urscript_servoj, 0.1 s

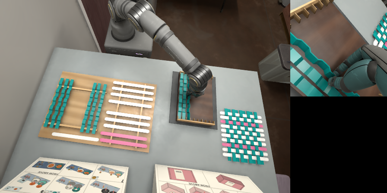R joints -31 53 25 52 -8 65 -42, 442 395 44, -2 -35 -94, 2 94 -35, 0, tips 13 34 104, 14 46 105, 6 37 60. Torso joints 477. Base. Camera 708 170 690, -33 1 -94, -10 99 5
servoj([-0.5353, 0.9274, 0.4278, 0.9123, -0.1428, 1.1411, -0.7310])
rq_move(255)
set_thumb([0.013, 0.034, 0.104])
set_index([0.014, 0.046, 0.105])
set_middle([0.006, 0.037, 0.060])
set_torso([0.477])
set_base([0.000, 0.000, 0.0000])

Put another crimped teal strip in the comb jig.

servoj([-0.6223, 1.0146, 0.3797, 0.7309, -0.1983, 1.2904, -0.6946])
set_index([0.014, 0.045, 0.105])
set_base([0.000, 0.000, 0.0001])
